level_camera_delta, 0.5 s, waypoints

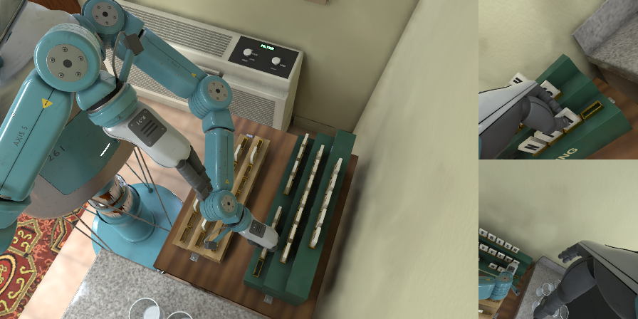R -107 512 244, 0 100 0, 80 0 -60, 96, tips 15 -12 123, 21 106 124, 4 106 125. L 54 996 236, 12 99 -4, -94 12 31, 1, tips 15 -36 125, 16 -60 126, 7 -45 63. Base. Camera 1148, -2 89 45, 100 2 0

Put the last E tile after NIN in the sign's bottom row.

R500500500 L492457508500500500507t500507500i499497500m500502509 B500500500
